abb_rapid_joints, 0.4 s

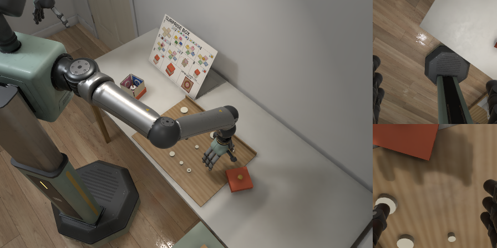R joints 94 114 -115 81 -69 2 -84, 162 -734 89, 0 1 -100, -78 62 0, 118, tips 0 -68 145, 23 67 147, 0 68 147, -23 68 147. L joints 131 39 -107 117 -84 32 -105, 449 182 397, 0 0 -100, 0 -100 0, 126, tips 0 76 145, 23 -74 147, 0 -74 147, -23 -74 147. Torso joints 807. Base. Camera -494 -779 1252, 55 17 -82, 31 -95 1
T_ROB_R: MoveAbsJ [94.4,113.9,-114.9,80.9,-69.1,2.0,-83.6], vmax, fine, tool0;
T_ROB_R: g_MoveTo 118.4;
T_ROB_R: Set_thumb [0.0,-67.8,145.3];
T_ROB_R: Set_index [23.0,67.4,146.8];
T_ROB_R: Set_middle [0.0,68.3,146.9];
T_ROB_R: Set_ring [-23.0,67.7,146.8];
T_ROB_L: MoveAbsJ [130.7,39.2,-107.3,117.3,-84.4,31.8,-105.1], vmax, fine, tool0;
T_ROB_L: g_MoveTo 126.1;
T_ROB_L: Set_thumb [0.0,75.7,144.9];
T_ROB_L: Set_index [23.0,-74.1,146.5];
T_ROB_L: Set_middle [0.0,-74.1,146.5];
T_ROB_L: Set_ring [-23.0,-74.1,146.5];
Set_torso [807.2];
Set_base [0.0,0.0,0.0];

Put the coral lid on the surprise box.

T_ROB_R: MoveAbsJ [95.7,104.0,-128.7,51.0,-62.2,19.6,-78.5], vmax, fine, tool0;
T_ROB_R: g_MoveTo 121.9;
T_ROB_R: Set_thumb [0.0,-71.0,144.6];
T_ROB_R: Set_index [23.0,68.3,146.6];
T_ROB_R: Set_middle [0.0,69.2,146.7];
T_ROB_R: Set_ring [-23.0,68.6,146.7];
T_ROB_L: MoveAbsJ [130.7,39.2,-107.3,117.2,-84.4,31.8,-105.2], vmax, fine, tool0;
Set_base [-0.1,0.0,0.0];
